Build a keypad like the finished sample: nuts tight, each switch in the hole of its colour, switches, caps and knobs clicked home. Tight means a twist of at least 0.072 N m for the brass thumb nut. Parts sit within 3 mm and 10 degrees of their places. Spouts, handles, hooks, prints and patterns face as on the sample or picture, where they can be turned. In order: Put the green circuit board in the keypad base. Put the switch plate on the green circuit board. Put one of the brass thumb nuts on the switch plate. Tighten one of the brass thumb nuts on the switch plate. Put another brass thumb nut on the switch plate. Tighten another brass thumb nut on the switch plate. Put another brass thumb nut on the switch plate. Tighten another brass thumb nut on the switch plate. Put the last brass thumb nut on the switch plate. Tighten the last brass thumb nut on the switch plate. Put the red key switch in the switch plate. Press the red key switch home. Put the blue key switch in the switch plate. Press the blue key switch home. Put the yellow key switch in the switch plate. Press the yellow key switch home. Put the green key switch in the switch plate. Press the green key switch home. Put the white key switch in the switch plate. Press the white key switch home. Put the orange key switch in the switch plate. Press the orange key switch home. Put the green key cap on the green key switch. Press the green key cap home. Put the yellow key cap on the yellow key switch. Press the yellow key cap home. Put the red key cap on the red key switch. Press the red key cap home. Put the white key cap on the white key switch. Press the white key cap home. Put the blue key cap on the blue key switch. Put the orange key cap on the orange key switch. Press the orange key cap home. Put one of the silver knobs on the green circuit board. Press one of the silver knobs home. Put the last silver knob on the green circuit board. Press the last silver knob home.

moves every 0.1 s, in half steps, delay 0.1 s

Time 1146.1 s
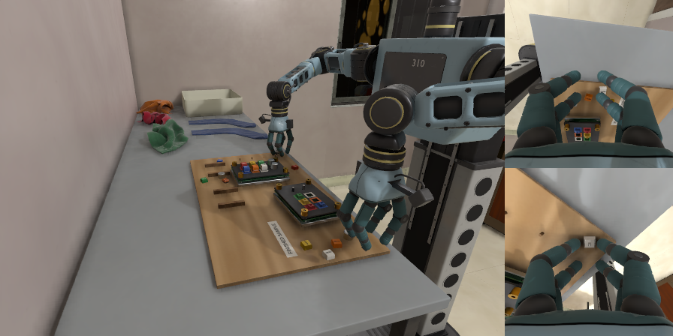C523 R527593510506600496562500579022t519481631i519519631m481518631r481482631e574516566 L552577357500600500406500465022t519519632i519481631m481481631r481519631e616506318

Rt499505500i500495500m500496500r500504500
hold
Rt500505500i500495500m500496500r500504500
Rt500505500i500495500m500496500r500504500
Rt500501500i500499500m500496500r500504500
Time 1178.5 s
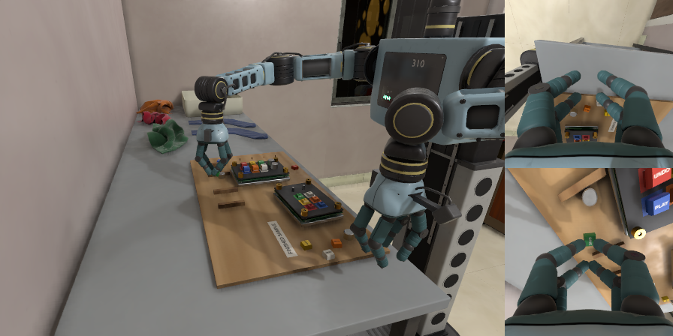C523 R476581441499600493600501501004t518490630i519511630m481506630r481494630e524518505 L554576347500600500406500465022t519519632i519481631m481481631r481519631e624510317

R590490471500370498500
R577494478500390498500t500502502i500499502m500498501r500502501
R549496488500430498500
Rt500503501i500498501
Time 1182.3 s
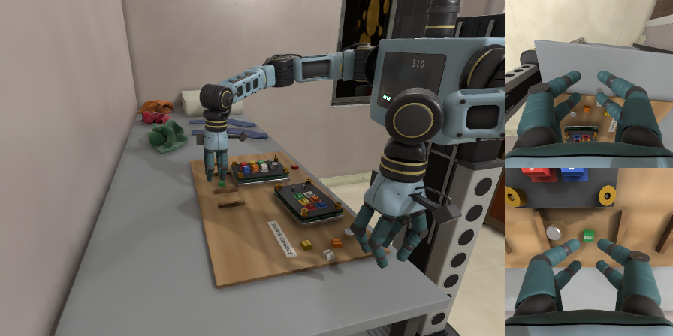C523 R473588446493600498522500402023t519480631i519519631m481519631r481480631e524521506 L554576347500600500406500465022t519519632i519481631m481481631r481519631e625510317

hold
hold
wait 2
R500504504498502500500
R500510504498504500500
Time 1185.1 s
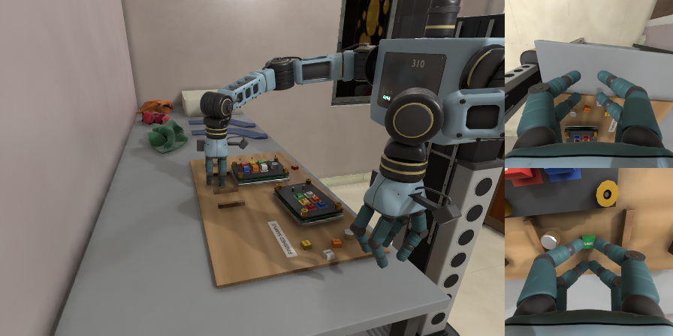C523 R473593446493600498518500402012t519486631i519514631m481506630r481493630e524523506 L554576347500600500406500465022t519519632i519481631m481481631r481519631e624510317

hold
R504484500500488500500e498486496
R508470495500474500500
R519456487500446502500
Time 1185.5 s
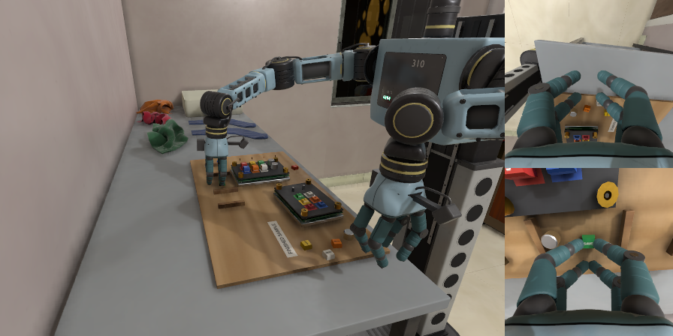C523 R473591445493600498524500403012t519486631i519514631m481506630r481493630e524522506 L554576347500600500406500465022t519519632i519481631m481481631r481519631e624510317

R532450476500422500500
R554452464500398500500
R569458455500386500500
R583468452500378500500
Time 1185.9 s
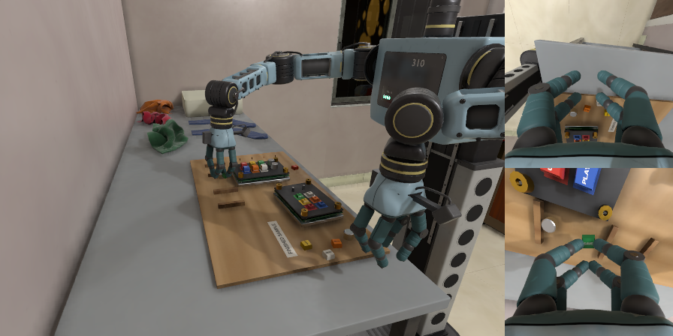C523 R480583440494600495568500427012t519486631i519514631m481506630r481493630e524518507 L554576347500600500406500465022t519519632i519481631m481481631r481519631e624510317

R589476451500376500500
R593484453500374498500
R595488455500374498500
R595492459500374498500
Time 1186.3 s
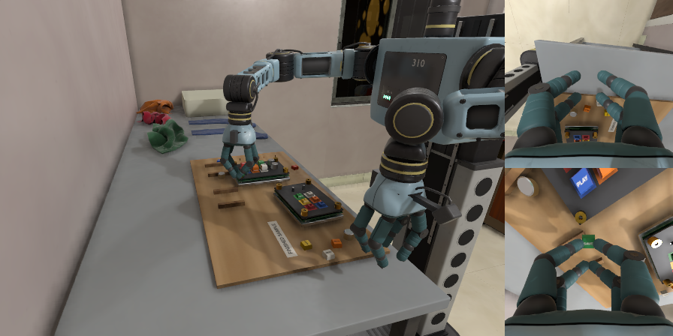C523 R495580431499600493600501490012t519486631i519514631m481506630r481493630e524517506 L554576346500600500406500465022t519519632i519481631m481481631r481519631e624510317

R596496463500374500500
R596498465500374500500
R594500469500374500500
R592500471500374498500
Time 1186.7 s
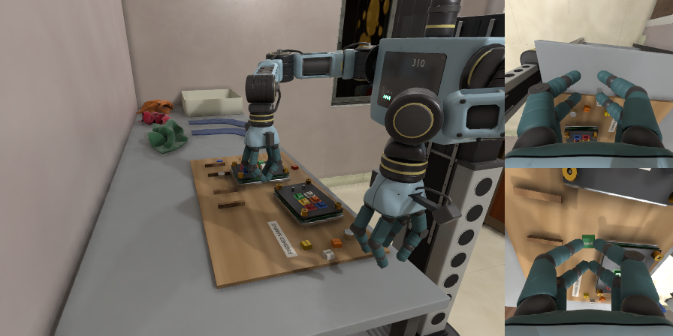C523 R511580425503600494581501559012t519486631i519514631m481506630r481493630e524518503 L554576346500600500406500465022t519519632i519481631m481481631r481519631e624510317

R588500473500374498500
R584500476500374498500e500494466
R581500478500378498500 Le498500500
R571500481500388500500
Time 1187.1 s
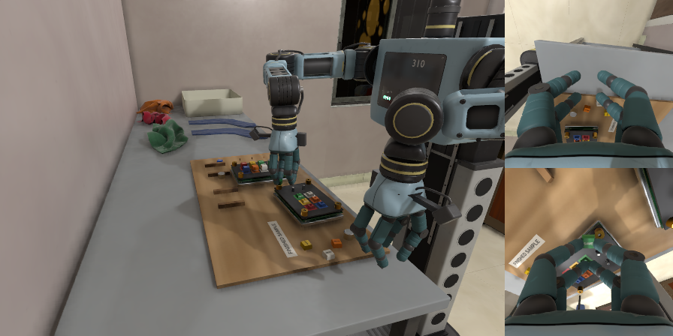C523 R525580420506600499522500598012t519486631i519514631m481506630r481493630e523517497 L554577346500600500406500465022t519519632i519481631m481481631r481519631e624510317

R561498483500400500500
R547502489500422500500
R535504491500442498500
R522508496500466498500
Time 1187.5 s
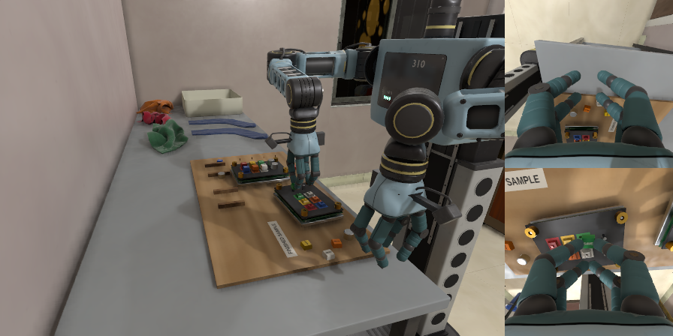C523 R534580417506600502473500596012t519486631i519514631m481506630r481493630e524516492 L554576346500600500406500465022t519519632i519481631m481481631r481519631e624510317

R510510499
R504510502
R500508502
hold
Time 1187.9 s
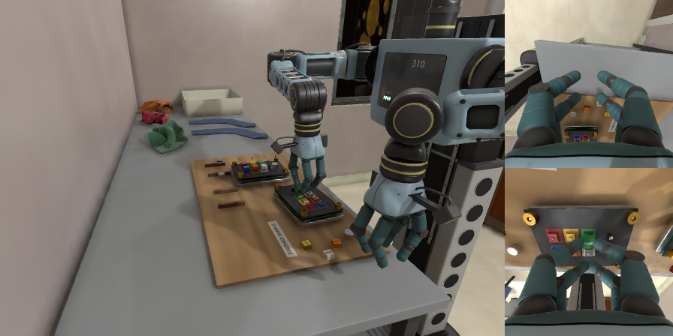C523 R535582417507600503466500594012t519486631i519514631m481506630r481493630e524517491 L554576346500600500406500465022t519519632i519481631m481481631r481519631e624510317

R500504502
R502502502
hold
hold
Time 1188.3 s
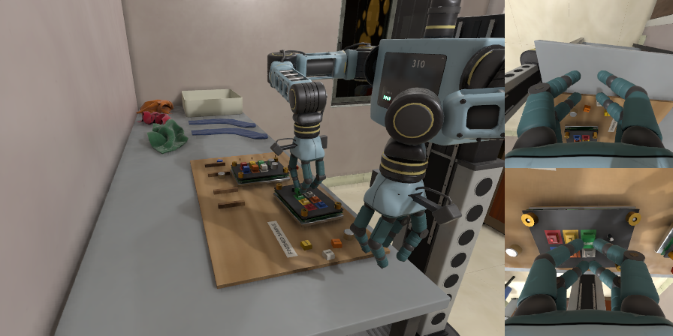C523 R535582417507600503466500594012t519486631i519514631m481506630r481493630e524518491 L554576346500600500406500465022t519519632i519481631m481481631r481519631e624510317

R502500502
R502502502500502500500
R502504502
R502506502
R502506502
R502506502
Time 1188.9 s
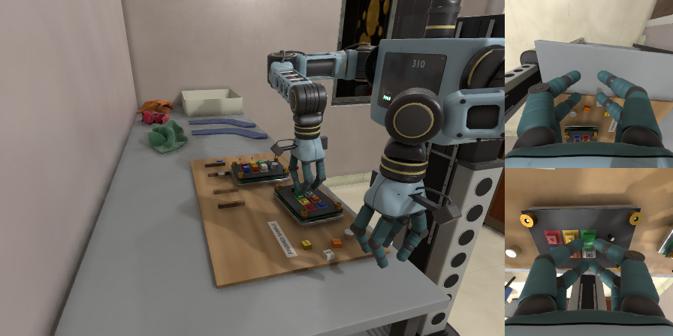C523 R535583417507600503467500594012t519486631i519514631m481506630r481493630e524518491 L554576346500600500406500465022t519519632i519481631m481481631r481519631e624510317

hold
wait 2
Rt500502499i500497499m500498499r500502499
Rt500499500i500499500m500501500r500500501
Rt500498500i500502500m500502500r500498500
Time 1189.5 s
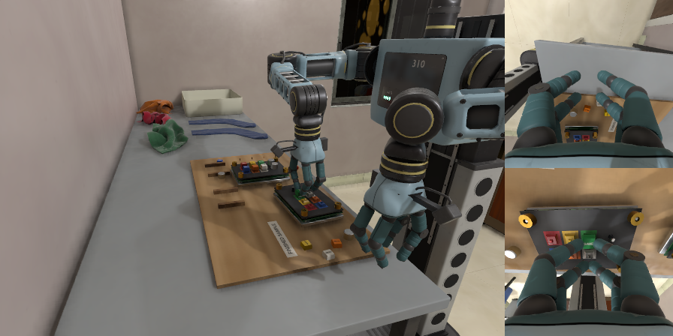C523 R535584417507600503467500594014t519485631i519515631m481508630r481492631e524518491 L554576346500600500406500465022t519519632i519481631m481481631r481519631e624510317

Rt500496500i500504500m500504500r500496500
Rt500493500i500507500m500511500r500489500
Rt500495500i500507500
Rt500499500i500502500m500508500r500492500
Rr500496500
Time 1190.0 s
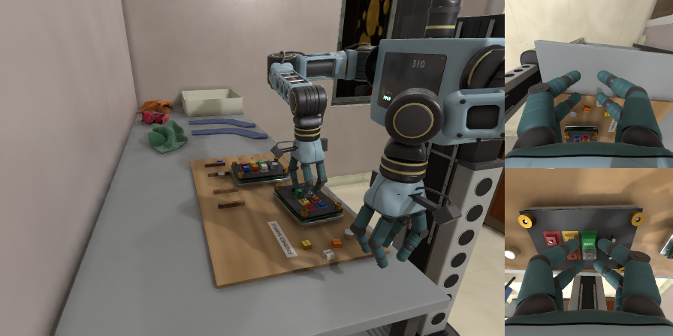C523 R535584417507600503467500594026t519479631i519521631m481517631r481483631e524518491 L554576346500600500406500465022t519519632i519481631m481481631r481519631e624510317

hold
Rm500501501
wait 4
R500500504
hold
hold
hold
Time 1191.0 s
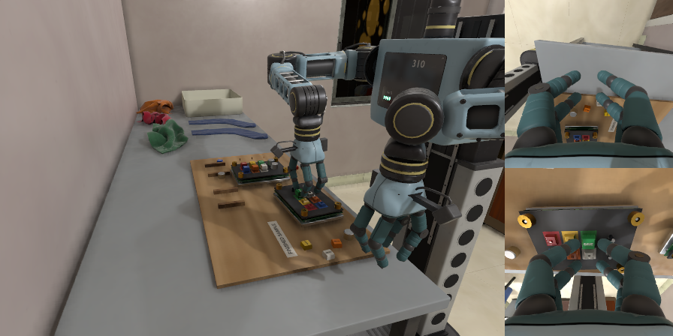C523 R535584417507600503467500594023t519480631i519520631m481519631r481481631e524518491 L554576346500600500406500465022t519519632i519481631m481481631r481519631e624510317

R500492502
R502486500
R503480492
R509480483
R512488475
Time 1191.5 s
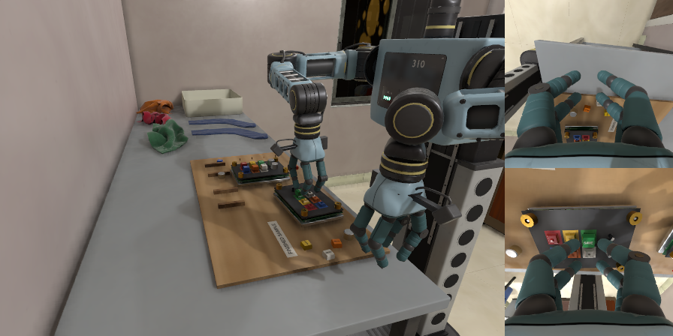C523 R535582416507600503467500594023t519480631i519520631m481519631r481481631e524517490 L554576346500600500406500465022t519519632i519481631m481481631r481519631e624510317

R512498475
R509508481
R505514492
R502518498
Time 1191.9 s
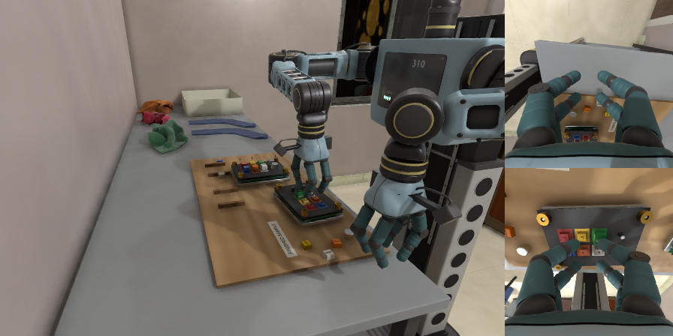C523 R537582412507600503467500594023t519480631i519520631m481519631r481481631e525518486 L554576346500600500406500465022t519519632i519481631m481481631r481519631e624510317

R502522502
R502522502498500500500
R502524502
hold
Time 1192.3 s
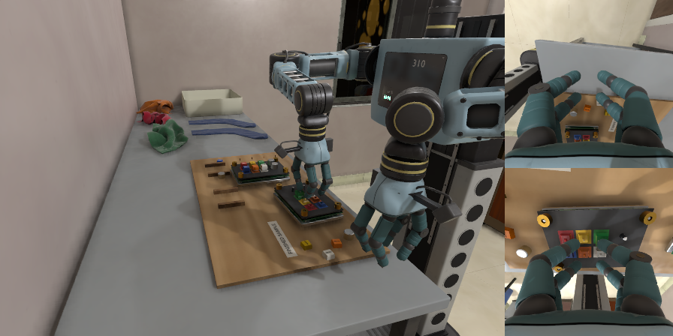C523 R537583412505600503467499594023t519480631i519519629m481519631r481481631e525518486 L555576347500600500406500465022t519519632i519481631m481481631r481519631e624510317

Ri500501503
hold
Ri500501504
hold
Ri500502505
R502514500i500502505 L491500509i500499500r500501500
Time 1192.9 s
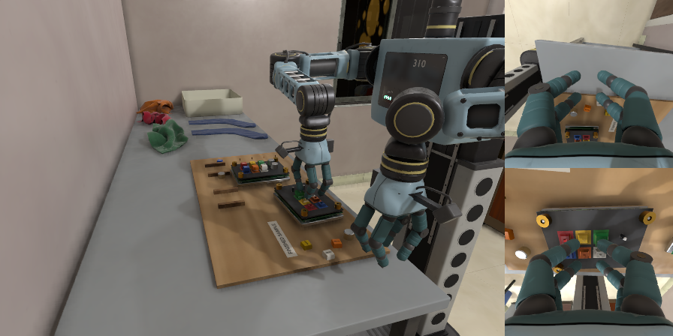C523 R537583412504600503467498595022t519480631i519519629m481519631r481481631e525518486 L555576347500600500406500465022t519519632i519481631m481481631r481519631e624510317

R502500500i500502505 L478500526502500500500
R503490508498504494500 L453498550
R504484522498512494500 L431498577504498502500
R503482546498526496500 L411498601504498504500
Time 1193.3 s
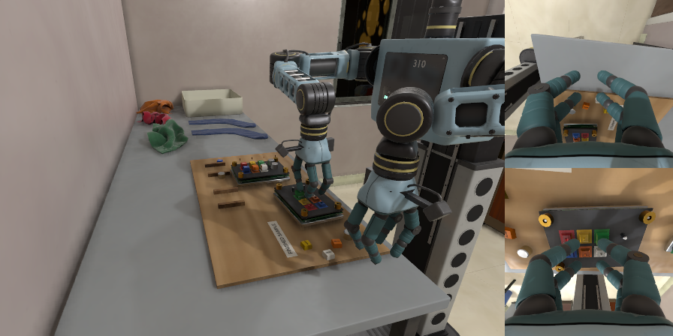C523 R537582412505600503468499595023t519480631i519520633m481519631r481481631e525517487 L550577351500600501406500465023t519519632i519480631m481481631r481520631e615506318

R507482572498542498500i500501500 L398502620506496504500
R507486596498556498500i500499498 L399518622506498504500
R508492614500566498500i500499497 L410540609508498503500e374498557
R507496624500574498500 L432556581506498504500
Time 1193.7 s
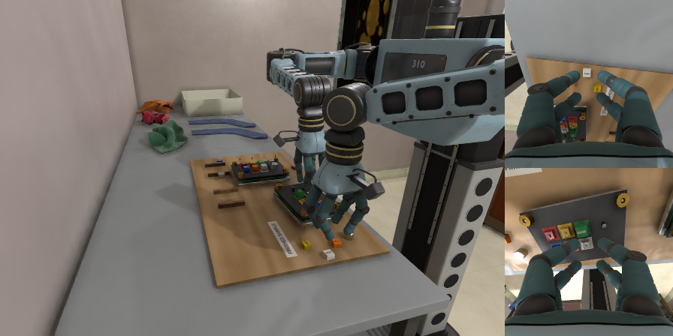C523 R538579424506600500492501600023t519480631i519520633m481519631r481481631e523516502 L534578369500600503407501463023t519519632i519480631m481481631r481520631e592503326

R507498628502578500500 L460562551506498506500
R508500630502578500500 L480552526
R506502630502578500500 L495536510
R504508630502578498500 L500518502
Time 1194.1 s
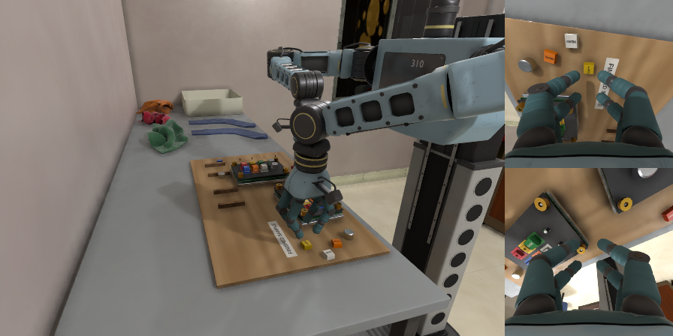C523 R538579444506600497535501594023t519480631i519520631m481519631r481481631e528516525 L527588378498600506407501463023t519519632i519480631m481481631r481520631e584506331

R501514628502578498500
R501524620502574498500
R500532604502566500500
R500540580502554500500
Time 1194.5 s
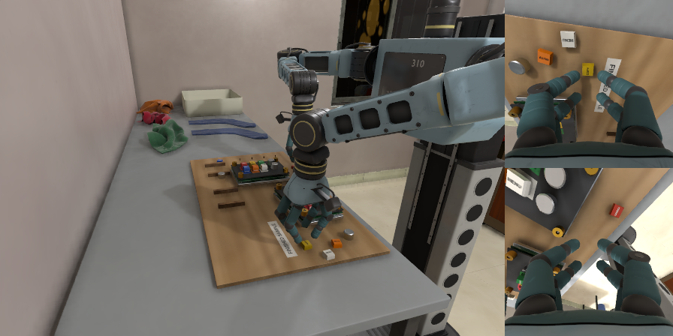C523 R538581465504600494571501570023t519480631i519520631m481519631r481481631e541517546 L526589378497600507407500463023t519519632i519480631m481481631r481520631e584506331

R500544550502540500500
R500538526502528500500
R501528512
hold
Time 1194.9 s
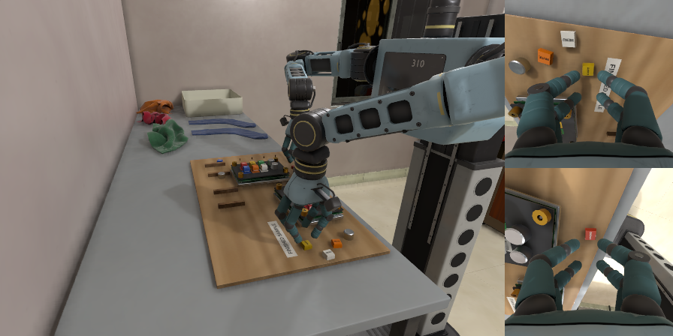C523 R538588473503600494585500552023t519480631i519520631m481519631r481481631e547519551 L526589378497600507407500463023t519519632i519480631m481481631r481520631e584506331

R502506502 L502500500
hold
hold
hold
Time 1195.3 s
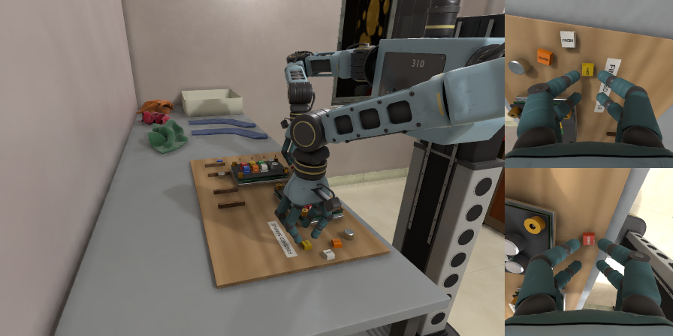C523 R538589474503600494586500551023t519480631i519520631m481519631r481481631e547520551 L526589378497600507407500463023t519519632i519480631m481481631r481520631e584506331

hold
hold
R502500498
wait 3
L504506502500502500500
R502498500 L504512504
